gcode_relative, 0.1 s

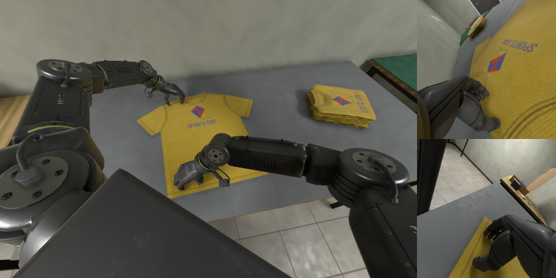R 249 185 16, 0 0 -100, -69 72 0, 46, tips 13 10 104, 18 68 105, 4 69 105, -10 70 102, -23 71 92. L 547 473 16, 5 4 -100, -70 72 0, 46, tips 13 -10 105, 17 -69 105, 4 -69 105, -10 -69 102, -23 -71 92. Base. Head 30 55. Camera 116 39 560, 49 28 -82, 50 -87 0

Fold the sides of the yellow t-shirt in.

T1 G91 G1 X-0.4 Y-0.1 Z-1.2 A0.0 B0.0 C0.0 S46.4
T2 G91 G1 X-0.4 Y0.1 Z-1.1
